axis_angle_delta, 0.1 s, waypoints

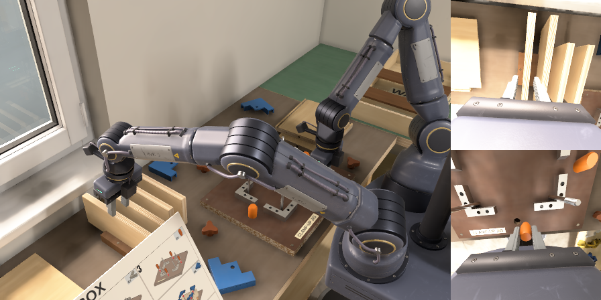R 282 -27 83, -1 -1 -100, 0 -100 1, 24. L 616 435 140, 21 0 -98, 0 -100 0, 33. Base. Camera -67 907 908, 48 -64 -60, -80 -60 1

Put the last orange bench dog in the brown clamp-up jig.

right position: -0.2 2.6 -2.0; rotation: 0.12 -0.60 0.79 0.9; gripper: 1.0
left position: 0.0 -0.1 0.0; rotation: 0.80 -0.26 -0.54 0.4
base: 0.0 0.0 0.0
